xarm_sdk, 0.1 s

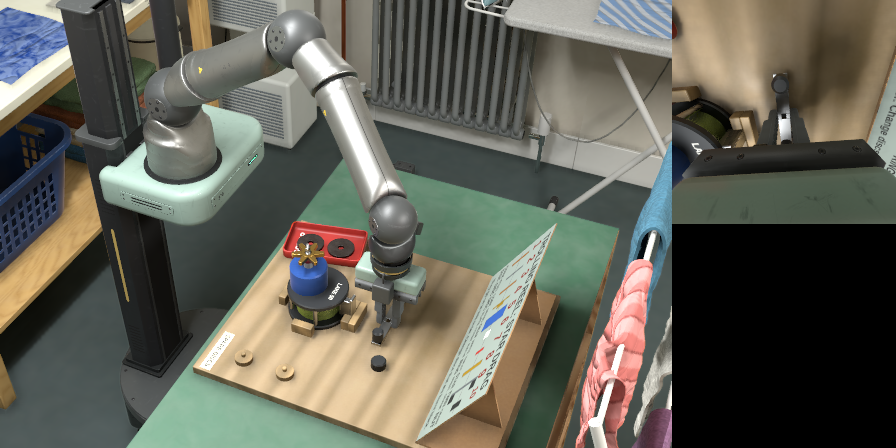R 608 -237 31, 0 0 -100, 100 1 0, 17. Camera 992 -1269 1190, -32 69 -65, 91 42 -1
arm.set_servo_cartesian([607.7, -237.5, 31.4, -180.0, 0.3, 90.7])
arm.set_gripper_position(132)

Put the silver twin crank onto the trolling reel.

arm.set_servo_cartesian([604.7, -238.3, 57.6, -180.2, 0.1, 90.4])
arm.set_gripper_position(111)
